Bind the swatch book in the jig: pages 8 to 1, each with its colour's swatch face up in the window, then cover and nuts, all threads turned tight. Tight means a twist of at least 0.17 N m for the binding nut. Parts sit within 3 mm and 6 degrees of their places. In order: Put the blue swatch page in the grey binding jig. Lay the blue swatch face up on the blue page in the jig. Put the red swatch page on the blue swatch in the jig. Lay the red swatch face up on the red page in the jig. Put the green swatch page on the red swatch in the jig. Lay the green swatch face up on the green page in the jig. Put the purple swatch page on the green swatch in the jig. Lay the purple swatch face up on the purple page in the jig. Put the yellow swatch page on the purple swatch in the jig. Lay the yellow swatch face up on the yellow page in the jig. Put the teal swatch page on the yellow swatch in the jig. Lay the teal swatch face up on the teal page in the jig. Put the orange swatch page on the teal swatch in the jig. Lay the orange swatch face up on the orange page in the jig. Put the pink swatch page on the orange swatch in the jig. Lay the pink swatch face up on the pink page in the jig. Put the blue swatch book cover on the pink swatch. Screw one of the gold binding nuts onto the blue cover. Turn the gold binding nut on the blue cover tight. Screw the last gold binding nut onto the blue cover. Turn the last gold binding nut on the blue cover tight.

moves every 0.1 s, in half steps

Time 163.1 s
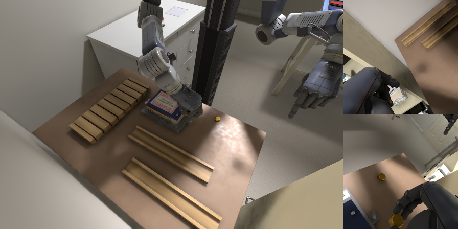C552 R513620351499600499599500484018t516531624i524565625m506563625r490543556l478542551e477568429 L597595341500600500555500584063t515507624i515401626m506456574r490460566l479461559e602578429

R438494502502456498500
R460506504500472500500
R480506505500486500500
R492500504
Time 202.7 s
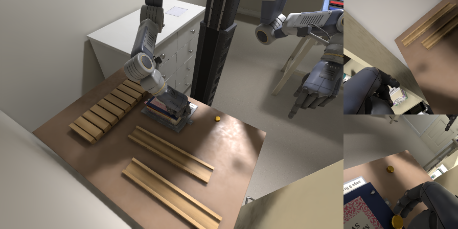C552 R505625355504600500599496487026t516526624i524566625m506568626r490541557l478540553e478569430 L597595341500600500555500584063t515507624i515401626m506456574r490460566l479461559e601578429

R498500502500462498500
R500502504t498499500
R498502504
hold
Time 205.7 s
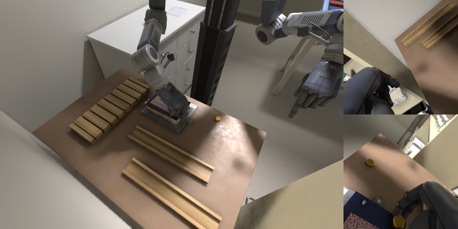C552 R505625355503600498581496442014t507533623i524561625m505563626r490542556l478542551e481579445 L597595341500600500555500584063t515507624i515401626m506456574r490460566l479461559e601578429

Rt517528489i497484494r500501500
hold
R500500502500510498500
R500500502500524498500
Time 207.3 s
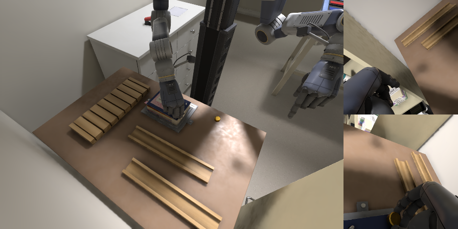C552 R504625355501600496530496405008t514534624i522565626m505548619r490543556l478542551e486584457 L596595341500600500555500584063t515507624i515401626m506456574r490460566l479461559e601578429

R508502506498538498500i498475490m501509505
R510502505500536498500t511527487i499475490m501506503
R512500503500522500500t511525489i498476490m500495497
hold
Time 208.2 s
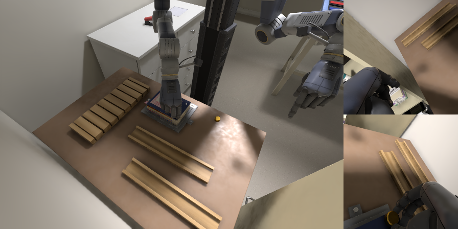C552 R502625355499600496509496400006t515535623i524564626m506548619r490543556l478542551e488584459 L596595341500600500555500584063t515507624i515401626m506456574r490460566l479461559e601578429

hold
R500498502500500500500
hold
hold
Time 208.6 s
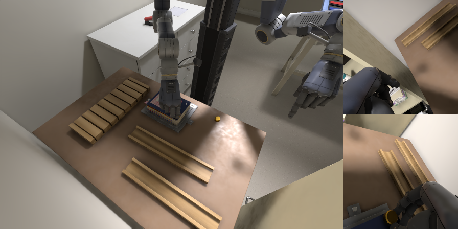C552 R502625355499600496508496400005t517536623i522563626m506549619r490543556l478542551e488584459 L597595341500600500555500584063t515507624i515401626m506456574r490460566l479461559e601578429

Rt508523490
Rt507521491i498479491
Rt504511497i499490497
Rt500499500i500501500
Rt500498500i500502500m500502500
Rt501497500i500503500m500503501
Rt501497500i500503500m500505501
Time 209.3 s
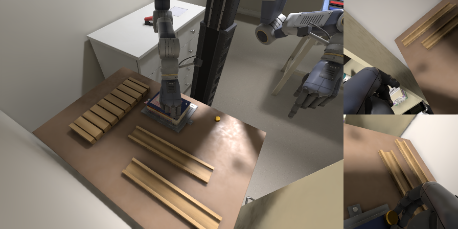C552 R502625355499600496509496400010t516533623i522566626m506550619r490543556l478542551e488584459 L597595341500600500555500584063t515507624i515401626m506456574r490460566l479461559e601578429

Rt501492501i500506500m500511503r500499502l500499502
Rt500491501i501504500m501513504r500497504l500499503
Rt499491501i501501500m501512504r500498506l501498506
Rt499492501m500508503r500499504l500499504
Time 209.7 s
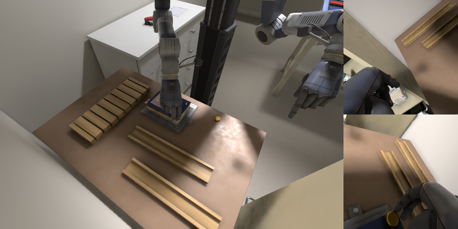C552 R503625354499600496509496400027t516526624i523571626m506564624r490540560l478540554e488584459 L597595341500600500555500584063t515507624i515401626m506456574r490460566l479461559e601578429

Rt499494501
Rm500503501r500500502l500500502
Rt499497500
Rr500500502
Rr500500502l500500502
Rr500500502
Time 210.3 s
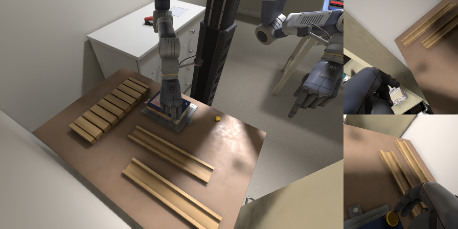C552 R503625354499600496509496400033t516522624i523570626m506569625r490540564l478540558e488584459 L597595341500600500555500584063t515507624i515401626m506456574r490460566l479461559e601578429

R510500505498498498500t498499501
R529500508498496496500
R529502508t500500501
R514504505500498498500t502501500
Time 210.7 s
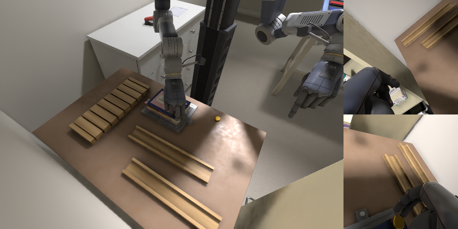C552 R507625355501600495510495401033t512522625i523570626m506569625r490540566l478540559e488584459 L597595341500600500555500584063t515507624i515401626m506456574r490460566l479461559e601578429

R506506504
Rt504501500
Rt504502500i501498500m500499500
Rt503506500i501493500m500495500
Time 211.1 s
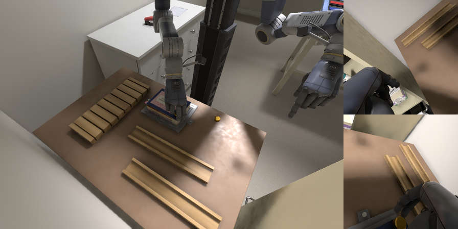C552 R507625355502600496511496401031t513523624i524568626m506569625r490540566l478540559e488584459 L597595341500600500555500584063t515507624i515401626m506456574r490460566l479461559e601578429

hold
Rt502506500i500493500m500499500
Rt502507499i500493499
Ri500493499
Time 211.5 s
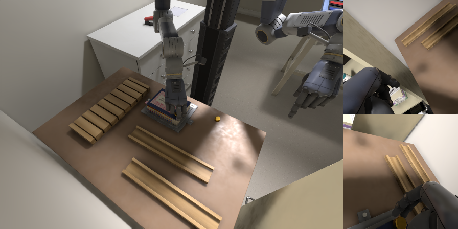C552 R507625355502600496511496401021t514527624i524559625m506568626r490540566l478540559e488584459 L597595341500600500555500584063t515507624i515401626m506456574r490460566l479461559e601578429

Rt502506500i500494500
Ri499495500
Rt501505500i499495500
Rt501506500i500495500
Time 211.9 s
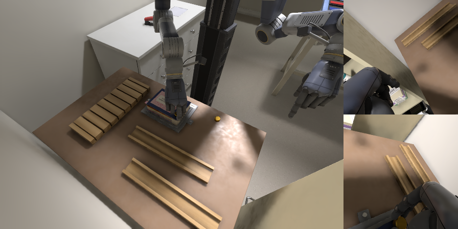C552 R507625355502600496511496401016t514531625i524554626m506568626r490540566l478540559e488584459 L597595341500600500555500584063t515507624i515401626m506456574r490460566l479461559e601578429

Rt501507500
Rt501502499m500498499
Rt502514495i498493497m500492497r500500499l501500499
Rt503524490i496488494m499487495r500500497l501500497
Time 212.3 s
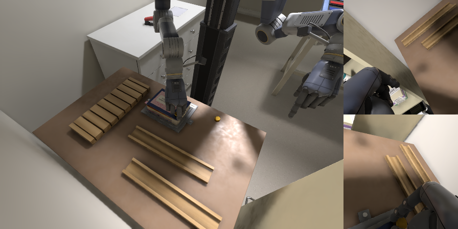C552 R508625355502600496511496401009t514534624i524548625m507567625r490540565l479540559e488584459 L597595341500600500555500584063t515507624i515401626m506456574r490460566l479461559e601578429

Rt504531486i496487493m499484493
Rt504529487i497492496m499483493r500500497
Rt504526489i497493497r500500497l501500498
Rl501501498
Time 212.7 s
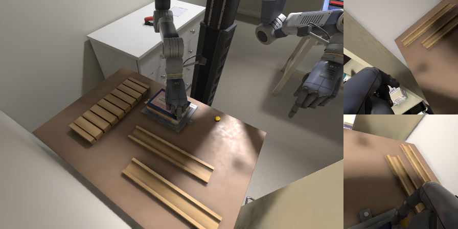C552 R508625356502600496511496401005t514536623i520544623m506567625r490540561l479540556e488585459 L597595342500600500555500584063t515507624i515401626m506456574r490460566l479461559e601578429

Rt504526489i498491496r500500497l500500498
Rt505528487i499490495l500500498
R498500502r500501497l500500498
Rl500501498
Ri496492496r499501498l500501498
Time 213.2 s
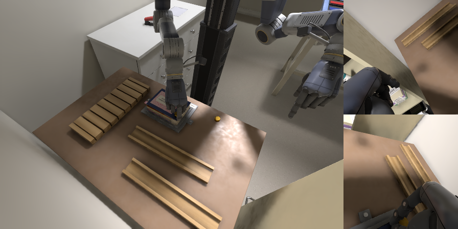C552 R508625355502600496511496401003t515537623i523543623m506567625r491541558l479540553e488585459 L597595341500600500555500584063t515507624i515401626m506456574r490460566l479461559e601578429

Rr499501498
Rt503528487m499483493l500501499
Rt501514495i496495497m500491497r500501500
Rt499497501i498498499m500502501r500500501l500500501
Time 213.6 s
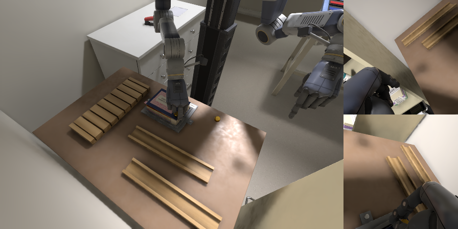C552 R509625355502600495511495401000t516543622i525546624m506563624r490542556l478542551e488585459 L597595341499600500555500584063t515507624i515401626m506456574r490460566l479461559e601578429

Rt499493501i500499499m500505501
Rt499492500i501500499m500506500
R494498502t499493500i501504500m500505500
Rt499491501i501509500m500507500r500499502l500499501
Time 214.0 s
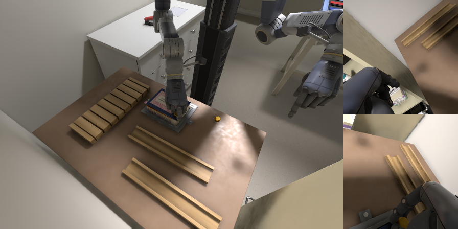C552 R508625356502600496511495401009t515534622i525547623m506570625r490542557l478541552e488585460 L596595342500600500555500584063t515507624i515401626m506456574r490460566l479461559e601578429

Rt499487501i501518501m500509500r500499504l501498503
Rt500488502i499518501m500504500l500499502
Rt500490501i499513501m500499500l501498503
Rt501493501i498506501m500495500r500500502l501499503
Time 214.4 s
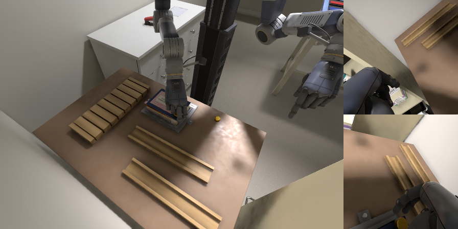C552 R508625355502600496511495401033t515523624i525567625m506576625r490541561l478539555e488584459 L597595341500600500555500584063t515507624i515401626m506456574r490460566l479461559e601578429

R498500504t501495501m500494500r500500502l501499503
R494498502m500495500r500500502
R490496503i500501500r500500502l500500502
R486496501t499499501r500500502
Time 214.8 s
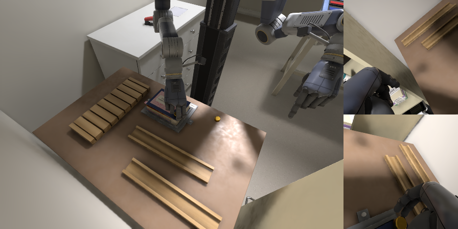C552 R507625355502600496511496401035t516519625i524569625m506570625r490540564l479538558e488585459 L597595341500600500555500584063t515507624i515401626m506456574r490460566l479461559e601578429

R488496501t499503500r500500502
Rt499505500l500501501
Rt500505499r500500501
hold
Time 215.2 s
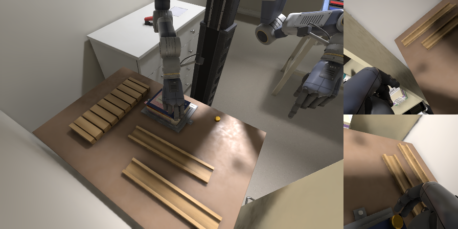C552 R505624355502600496511495401031t515523625i524569625m506569625r490540566l478539560e488585459 L597595341500600500555500584063t515507624i515401626m506456574r490460566l479461559e601578429

hold
hold
R498502502
R498506500t500503500i500496500m500496500
Rt500504500m500495500
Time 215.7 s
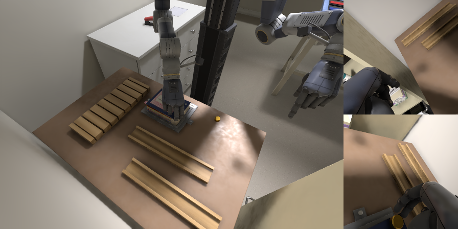C552 R505625355502600495511495401028t515525624i524568625m506567625r490540566l478539560e488584459 L597595341500600500555500584063t515507624i515401626m506456574r490460566l479461559e601578429

Ri500495500m500495500
Rt500504500i500495500m500495500
Rt500504500i500495500m501500500
Rt500504500i499495500m500501500
Rt500505500i499500500
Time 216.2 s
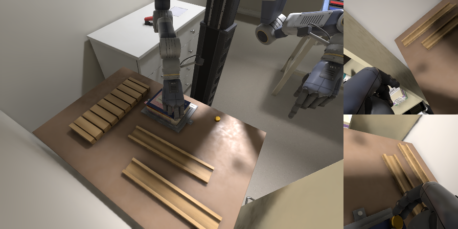C552 R505625355502600496511495401021t515528625i524562626m506565626r490540566l478539560e488584459 L597595341500600500555500584063t515507624i515401626m506456574r490460566l479461559e601578429

Rt500506499i499496499m500496499
Rt502517494i498490496m500490496r500500498l501500498
Rt503527489i498484494m499485494r500500497
Rt503529488i497483494m499485493l501500497
Rt503529488r500500497
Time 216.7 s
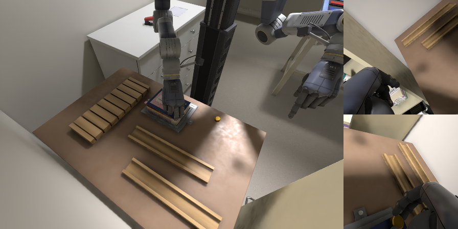C552 R505625355502600496511496401016t515531624i524561625m506563625r490540563l479539557e488584459 L597595341500600500555500584063t515507624i515401626m506456574r490460566l479461559e601578429

Rr500500497l501500497
Rm499485494r500500497
hold
R498500502498504500500r500500497l500500498
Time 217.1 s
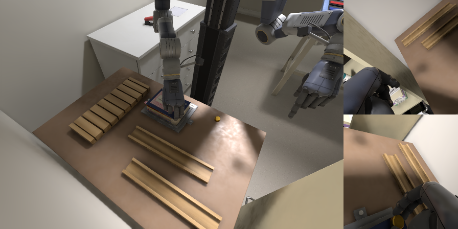C552 R505625355502600496511496401016t515531624i524561625m505563625r490540560l480539555e488584459 L597595341500600500555500584063t515507624i515401626m506456574r490460566l479461559e601578429

R498500502498516500500
R498500502500530500500
R496500502500536500500t505528489r500501498l500501498
R496500502500534500500
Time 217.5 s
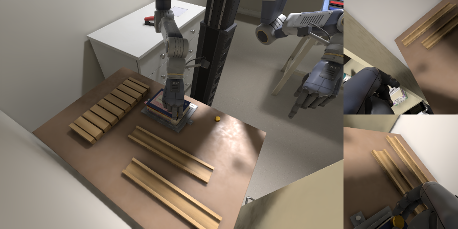C552 R505625355501600495490495401016t513532624i524561626m505563625r491541557l479540552e489585459 L597595341500600500555500584063t515507624i515401626m506456574r490460566l479461559e601578429

R496500502500522500500
Rm500485493r499501499l500501499
hold
hold
Rt508530487i497482492m500483491r500502500l500501500
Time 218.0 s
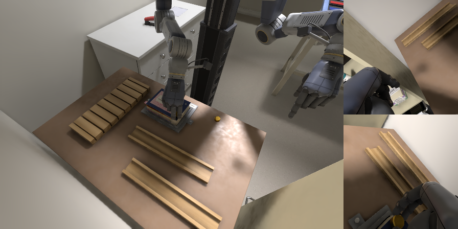C552 R505625355501600496483496401015t512532623i524561626m505563626r490542556l478541551e490584459 L597595341500600500555500584063t515507624i515401626m506456574r490460566l479461559e601578429

R496500502498504500500
R496500502498516500500i496481492
R498500502498528500500t508530487m501484492
R498498500498522500500
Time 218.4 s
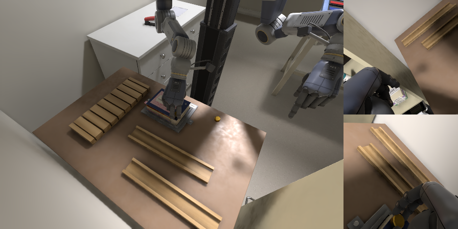C552 R505625355500600496471496404014t511533623i524561625m504563625r490543556l478542551e491584458 L597595341500600500555500584063t515507624i515401626m506456574r490460566l479461559e601578429

hold
hold
R498498502500500500500t512530487m501482491
hold
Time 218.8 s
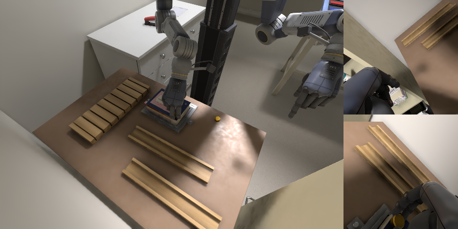C552 R505625355501600497470497405015t511533623i524561625m506563625r490543556l478542551e491584457 L597595341500600500555500584063t515507624i515401626m506456574r490460566l479461559e601578429

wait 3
Rt508521493i497487495m499488495
R498498502t502505499i499497499m500497499
R498498502498502502500t500499500i500501500m500501500
Rt500498500i500503500m500502500
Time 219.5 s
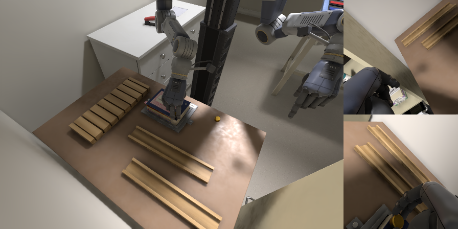C552 R505625355500600496469496405018t511531624i525562626m507564626r490543556l478542551e491584457 L597595341500600500555500584063t515507624i515401626m506456574r490460566l479461559e601578429

R498500504498500500500t500497500i500503500m500503500
Rt501496500i499505500m500505500r500499501l500500501
Rt502492500i499508499m500506499r500498503l501498503
Rt504491501i499506500m500504500r500499503l501497504
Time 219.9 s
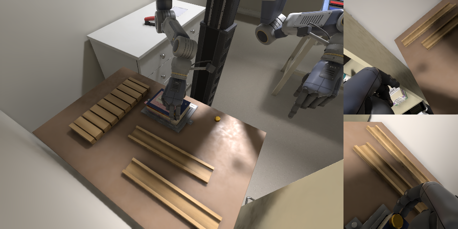C552 R505625355500600496469496405027t512527623i524568625m507570626r490542558l478541552e491584458 L597595341500600500555500584063t515507624i515401626m506456574r490460566l479461559e601578429

Rt504492501i499503500r500498506l500499504
Rt504494501r500499505l500500503
R500500502r500500504l500500503
Rr500500502
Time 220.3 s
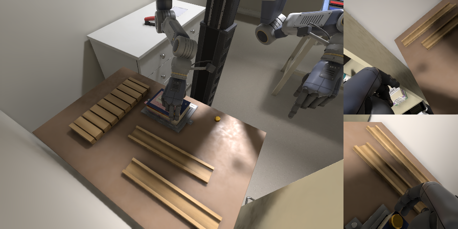C552 R505625355500600496469496405036t516521624i524571625m507571626r490541564l478540557e491584458 L597595341500600500555500584063t515507624i515401626m506456574r490460566l479461559e601578429

Rt501498501r500500502l500500502
R500498504
R500494504t501499501l501500501
R500484502t500500501
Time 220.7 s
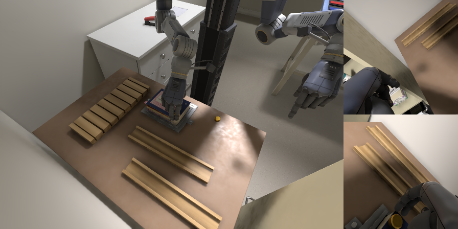C552 R505624355500600496469496405037t517519625i524571625m507571626r490541566l479540559e491584458 L597595341500600500555500584063t515507624i515401626m506456574r490460566l479461559e601578429

R508470504t499503500
R528464506l500499501
R557472509500494500500
R593494510500486502500
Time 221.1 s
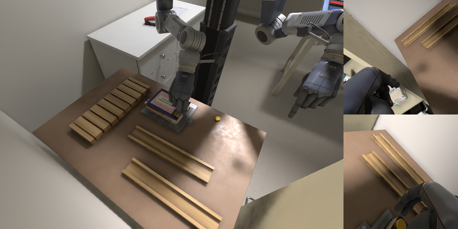C552 R514618356500600495473496404035t516522625i524571625m507571626r490541566l479539560e492584456 L597595341500600500555500584063t515507624i515401626m506456574r490460566l479461559e601578429

R617512513500476502500
R619526515502458500500
R609532515504442500500
R591532515504438500500
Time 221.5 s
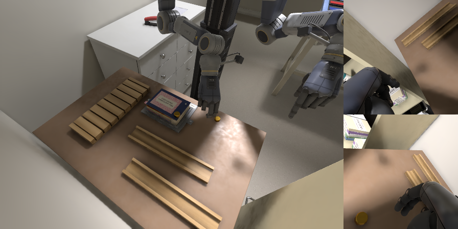C552 R539625359500600498507498400035t516522625i524571625m507571626r490541566l479539560e495582453 L597595341500600500555500584063t515507624i515401626m506456574r490460566l479461559e601578429

R571530512504446498500
R549528507502464498500
R530524504500482498500
R514514503
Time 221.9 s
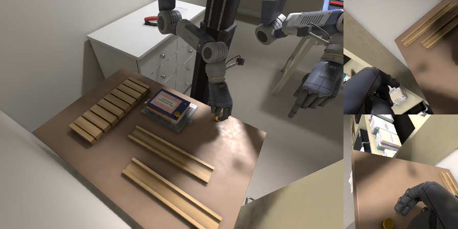C552 R549631360501600500529499404035t516522625i524571625m507571626r490541566l479539560e496581450 L597595341500600500555500584063t515507624i515401626m506456574r490460566l479461559e601578429

R504502504500498498500
hold
hold
R498516500
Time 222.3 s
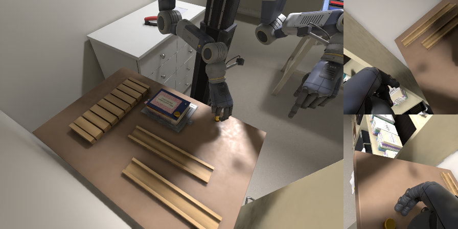C552 R549631360501600500530499405035t516522625i524571625m507571626r490541566l479539560e496581450 L597595341500600500555500584063t515507624i515401626m506456574r490460566l479461559e601578429

R498530500500502502500
R498534500
R498530500
R498518502
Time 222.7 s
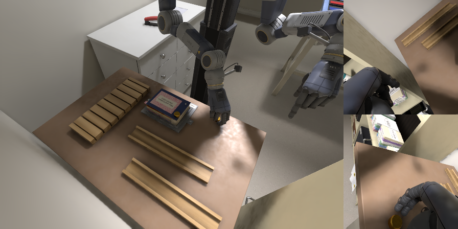C552 R549638359500600500529500404035t516522625i524571625m507571626r490541566l479539560e496581449 L597595341500600500555500584063t515507624i515401626m506456574r490460566l479461559e601578429

hold
R498500504
Rt499506500i500496500m500495500
Rt499507500i500495500m500494500
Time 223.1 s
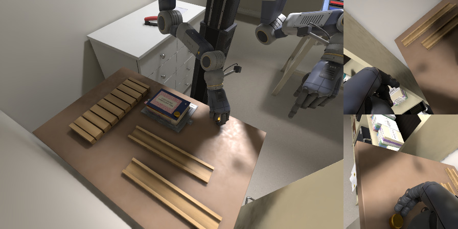C552 R549638360500600500529500404030t515525625i524569625m507569626r490541566l479539560e496581449 L597595341500600500555500584063t515507624i515401626m506456574r490460566l479461559e601578429

Rt500507499i500495500m500494499
Rt500506499i500495500m500494499
Rt500505500i500495500m500494500
Rt500499500i500494500m499500500
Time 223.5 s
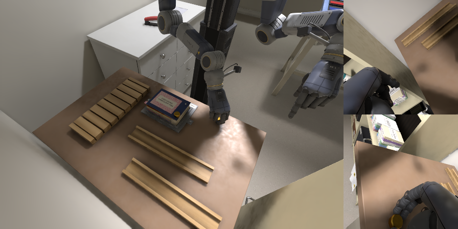C552 R549638360500600500529500404020t515529625i524564626m507563626r490541566l479539560e496581449 L597595341500600500555500584063t515507624i515401626m506456574r490460566l479461559e601578429

Rt500503499i500498499m500499499l500500499
Rt501509497i499498498m500498498r500500498l500501498
Rt501512496i499498498m500496498r500500497l501500497
Rt501508498i499497499m500497499l501501497
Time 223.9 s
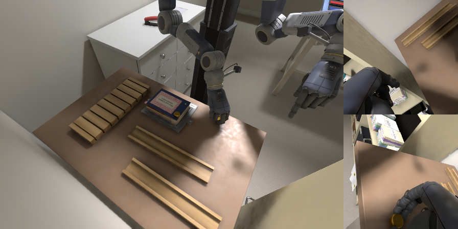C552 R549639360500600500529500404018t515531624i524565625m506563625r490541563l479539557e496581449 L597595341500600500555500584063t515507624i515401626m506456574r490460566l479461559e601578429

Ri500495499r500500497
Rm500496499r500500497l501500498
Rl500500498
Rt501507498r500500497l500500498
Rt501508498i499496499l500500498
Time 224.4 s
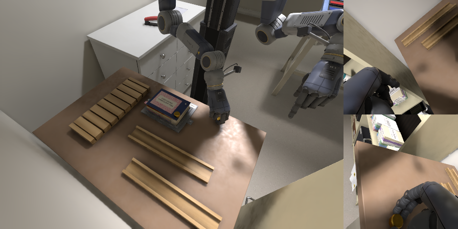C552 R549639360500600500529500404018t515531624i524564625m507562625r490540560l479540554e496581450 L597595341500600500555500584063t515507624i515401626m506456574r490460566l479461559e601578429

Rr500501497l500501498
Rl500501498
R500496502t501509498i499495499
R500476502r499501499l500501499
